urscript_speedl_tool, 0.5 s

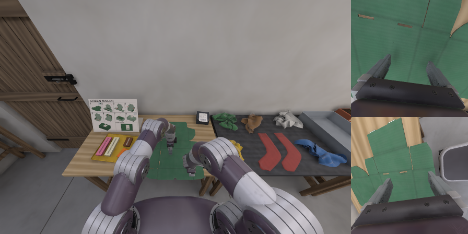R 109 770 341, 17 94 31, -1 31 -95, 94. L -38 811 507, 0 100 0, 0 0 100, 94. Base. Camera 848, 0 69 73, 100 0 0

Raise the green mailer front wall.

speedl(in_tool([-0.037, 0.092, 0.004, 0.11, 0.06, 0.02]), a=5) # right
rq_move(0) # right
speedl(in_tool([-0.013, -0.002, 0.040, 0.00, 0.00, 0.00]), a=5) # left
rq_move(0) # left
set_base([0.000, 0.000, 0.000])
